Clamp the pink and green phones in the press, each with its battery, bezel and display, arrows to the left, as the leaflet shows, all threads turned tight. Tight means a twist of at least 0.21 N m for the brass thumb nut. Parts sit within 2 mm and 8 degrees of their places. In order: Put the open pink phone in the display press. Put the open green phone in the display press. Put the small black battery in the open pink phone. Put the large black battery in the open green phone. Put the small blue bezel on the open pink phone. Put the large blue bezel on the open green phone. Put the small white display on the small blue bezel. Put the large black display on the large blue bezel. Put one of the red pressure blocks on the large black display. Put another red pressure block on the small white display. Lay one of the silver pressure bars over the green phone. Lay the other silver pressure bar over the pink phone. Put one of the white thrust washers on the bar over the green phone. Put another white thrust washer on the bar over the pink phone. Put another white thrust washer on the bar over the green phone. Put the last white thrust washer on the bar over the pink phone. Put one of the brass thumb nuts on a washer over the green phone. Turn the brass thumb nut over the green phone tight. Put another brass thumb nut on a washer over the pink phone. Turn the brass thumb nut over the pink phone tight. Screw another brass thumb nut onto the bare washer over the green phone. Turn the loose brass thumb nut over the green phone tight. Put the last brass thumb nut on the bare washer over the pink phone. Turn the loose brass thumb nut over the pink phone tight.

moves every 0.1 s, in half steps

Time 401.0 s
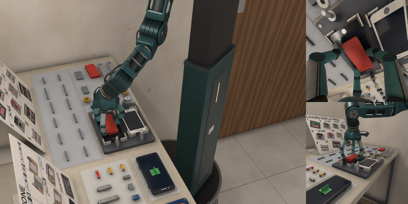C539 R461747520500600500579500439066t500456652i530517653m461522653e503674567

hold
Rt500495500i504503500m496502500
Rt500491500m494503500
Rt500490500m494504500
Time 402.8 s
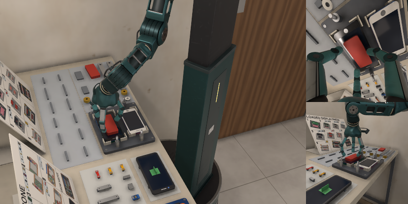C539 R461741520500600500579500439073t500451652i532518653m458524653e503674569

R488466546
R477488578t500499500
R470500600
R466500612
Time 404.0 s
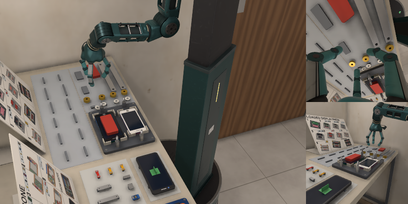C539 R442737585501600499580499440074t500450652i532518653m457525653e516683601

R465502616
R465506614
R467526603
R472546587
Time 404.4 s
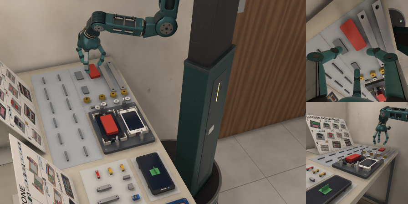C539 R435739609501600499580499440074t500450652i532518653m457525653e515683602

R482546554
R492536524
R497520508
hold
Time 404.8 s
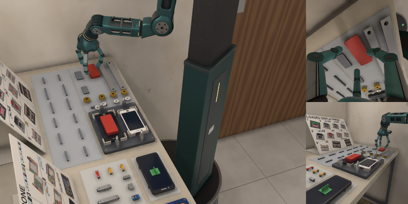C539 R433747617500600500580500440074t500450652i532518653m457525653e512683603

R498500499
hold
hold
hold
Rt500506500i505503499m504498500
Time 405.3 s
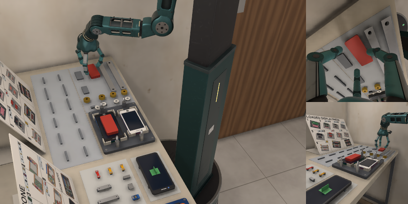C539 R432747617500600500580500440074t500450652i532518653m457525653e512683603

Ri506504499
Rm504498500
Rt500501500
hold
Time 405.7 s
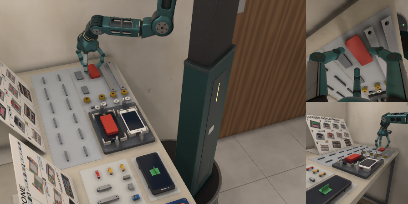C539 R432747616500600500580500440072t500456652i538522652m461522653e512683603

hold
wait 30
R498508499500494500500
R500516497500490500500
R498522499
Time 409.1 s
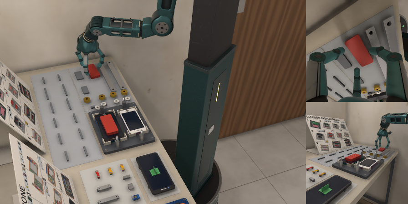C539 R432748616500600500582500443072t500456652i538522652m461522653e512683603

R498520499
R497512498
R492506497
R491502496
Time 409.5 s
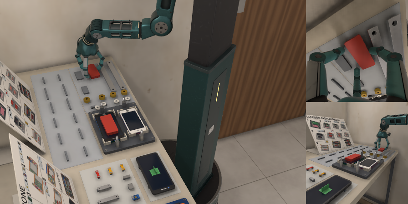C539 R431751616500600500582500443072t500456652i538522652m461522653e511683603

R491502496
R497502498
R502500501
R503500502
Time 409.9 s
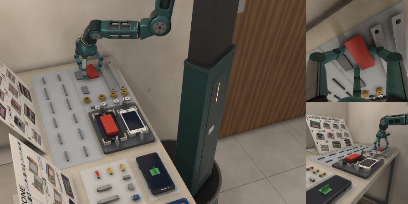C539 R430752615500600500582500443072t500456652i538522652m461522653e510682603

R503502502
R504504501
R504506501
hold
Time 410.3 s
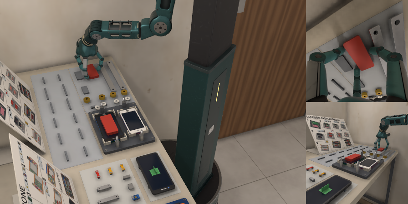C539 R431752616500600500582500443072t500456652i538522652m461522653e511683603

hold
hold
Ri496498500
hold
Ri496498500
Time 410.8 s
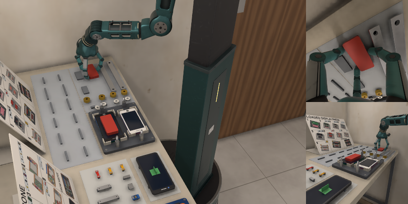C539 R431752616500600500582500443070t500456652i535520652m461522653e511683603

Ri496498500
Ri496498500
Ri496498500
Ri496498500
Ri496498500
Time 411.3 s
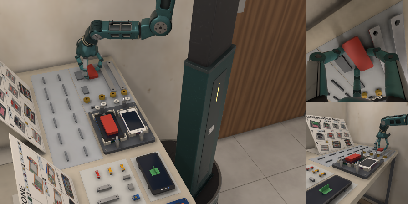C539 R431752616500600500582500443067t500455652i531518653m461522653e511683603

hold
Ri496498500
Rt500501501i496497500m501499499
Ri495497500
R500498500i494497499
R500490500i493496498
R501476498
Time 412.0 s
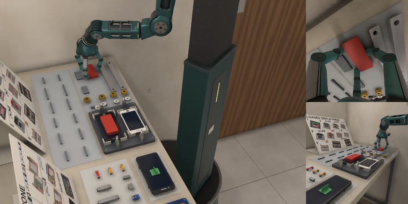C539 R431752616500600500582500443066t500455653i530518654m461522652e511683603

R505448494
R512424481
R529414452
R547420420
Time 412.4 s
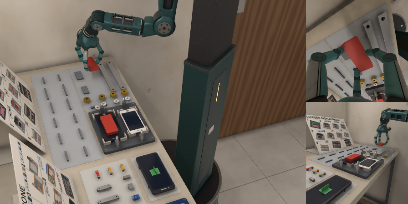C539 R434737611500600500582501443066t500455653i530517653m461522652e515683602

R560442400498502499500
R565468391
R566488389500502497500
R566498389500502497500
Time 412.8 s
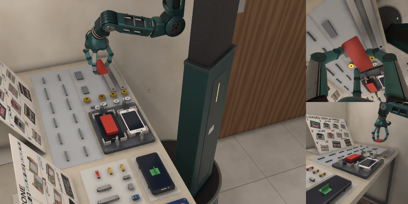C539 R448729588499600500582501442066t500455653i530517653m461522652e522683603

R566502389498504499500
R566502389
R565500387498502499500
R565502387
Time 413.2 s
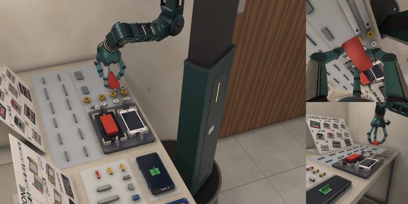C539 R462729565499600500580501440066t500455653i530517653m461522652e520683603

R568504386500502497500
R567510388
R566532389498502499500
R561554396498504499500
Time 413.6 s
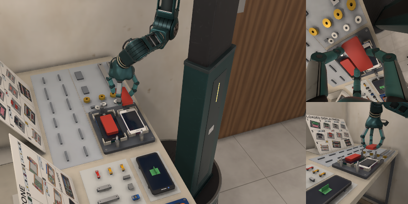C539 R476732541499600501580501440066t500455653i530517653m461522652e515682591

R546556422
R531544448
R514526475
hold
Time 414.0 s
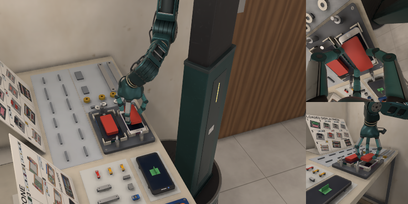C539 R483741529499600501579501438066t500455653i530517653m461522652e514680582

R500500500
R500500500498500499500
hold
hold
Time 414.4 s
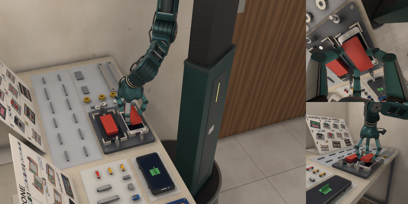C539 R483742529500600500579500438066t500455653i530517653m461522652e514680582

R500498500
hold
hold
hold
R500504500
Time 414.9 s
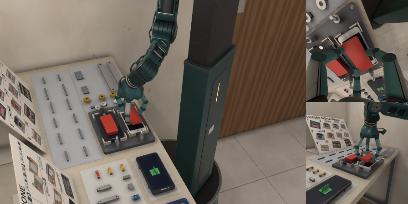C539 R483741529500600500579500438066t500455653i530517653m461522652e514680582

R500510500
R501518498
R501522498
R500518500
